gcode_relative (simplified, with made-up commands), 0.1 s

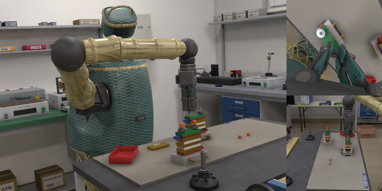R 542 -5 155, 0 0 -100, 54 -84 0, 18. Camera 1482 -972 410, -78 61 -15, 62 78 -6

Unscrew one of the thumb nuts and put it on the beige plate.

G91 G1 X8.4 Y2.8 Z4.6 A0.0 B0.2 C-6.1 S0.4
